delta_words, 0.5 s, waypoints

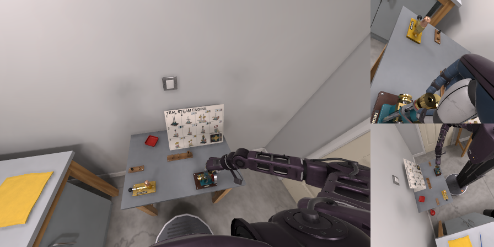R 128 635 231, 0 100 1, -98 0 20, 11, tips 12 23 104, 14 56 105, 5 36 55, -8 34 50, -18 34 45. Base. Camera 829, 0 75 66, 100 0 0

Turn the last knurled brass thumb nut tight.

R left 1 up 1 ccw 62 close 5t500504499i499495500m500500507r500500505l500499505 B500500500
